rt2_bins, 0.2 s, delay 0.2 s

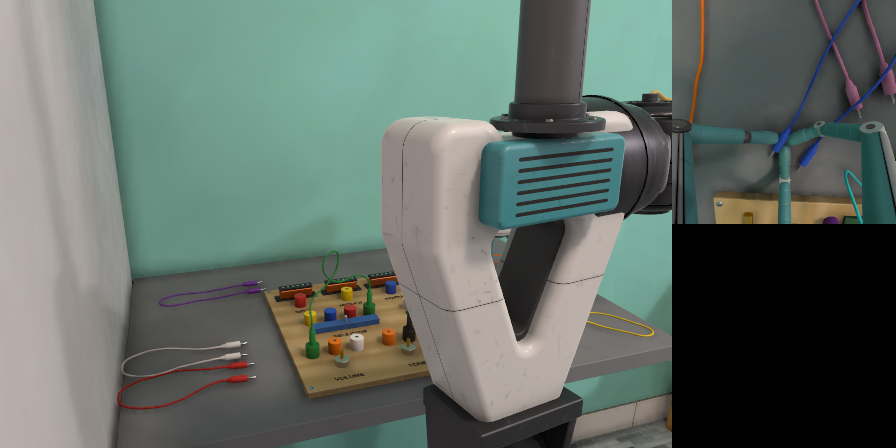R 522 -456 -21, 0 0 -100, -82 57 0, 10, tips 0 -15 166, 9 6 166, -7 5 167. Base. Camera -342 344 516, 86 -41 -31, -43 -90 -1

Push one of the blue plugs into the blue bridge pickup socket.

0 128 128 128 128 128 128 253 128 129 128 127 128 128 129 128 127 128 128 128
